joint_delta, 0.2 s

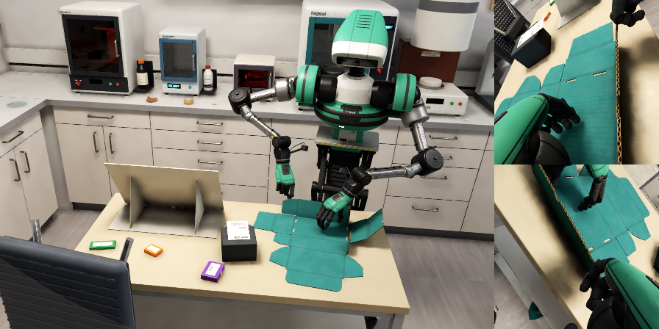R joints 28 75 -56 130 50 -57 28, 327 -218 894, -21 -13 -97, 84 49 -25, 28, tips 16 17 107, 16 77 108, 6 43 74, -10 40 66, -21 39 59. L joints 38 26 -59 95 45 -58 -2, 449 -16 867, -1 2 -100, -56 83 2, 65, tips 15 -7 124, 21 -87 125, 4 -87 125, -13 -88 121, -27 -89 109. Torso joints 350. Base. Camera 1912 16 1818, -87 -22 -45, -26 96 3

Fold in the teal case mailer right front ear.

R500500500500500500500501t500500500i500500500m500500500r500500500l501500499 L491500497497492510500501t500500500i500500500m500500500r500500500l500500500 B500500500
